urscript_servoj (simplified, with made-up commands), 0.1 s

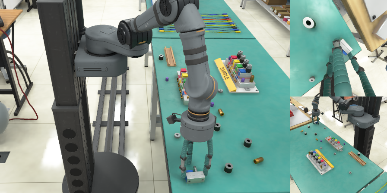R joints 36 24 47 108 -18 21 -59, 371 -457 21, 1 -16 -99, 9 -98 16, 67. Torso joints 807. Base. Camera 165 -1079 759, 5 81 -58, 100 -5 3
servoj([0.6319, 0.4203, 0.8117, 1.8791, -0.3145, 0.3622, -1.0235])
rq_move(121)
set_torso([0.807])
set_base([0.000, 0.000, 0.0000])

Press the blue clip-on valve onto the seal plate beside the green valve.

servoj([0.6313, 0.4216, 0.8131, 1.8785, -0.3158, 0.3600, -1.0215])
rq_move(130)
set_base([0.000, 0.000, -0.0001])
